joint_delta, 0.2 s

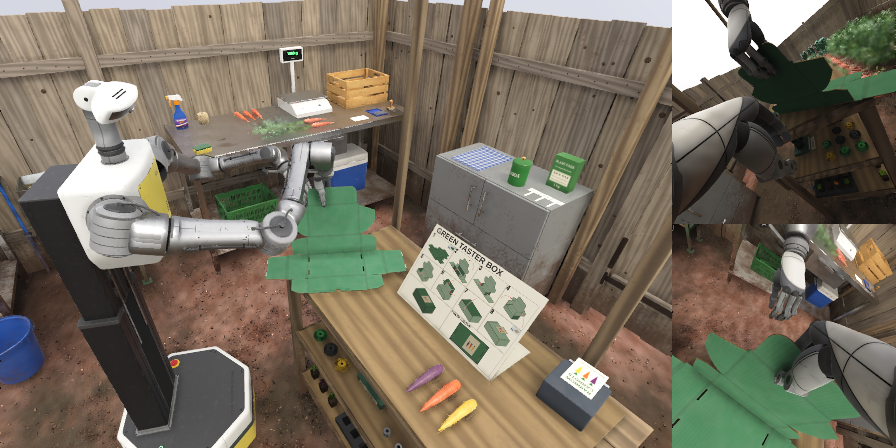R joints 73 5 -46 76 62 -88 -17, 649 165 1083, 9 -24 -97, 6 97 -23, 0, tips 17 44 133, 24 56 136, 7 56 134, -11 54 131. L joints 11 55 -5 110 90 -60 -36, 589 344 985, 19 -28 -94, -53 78 -34, 30, tips 15 -28 134, 25 -73 135, 7 -74 135, -11 -75 131. Torso joints 812. Base. Camera 443 -1024 1822, 17 80 -57, 98 -21 0

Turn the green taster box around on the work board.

R495498497505459498588501t504538479i495474487m499491495r500493497 L500500500500500500500501t500501500i500500500m499500501r500500500 B500500500
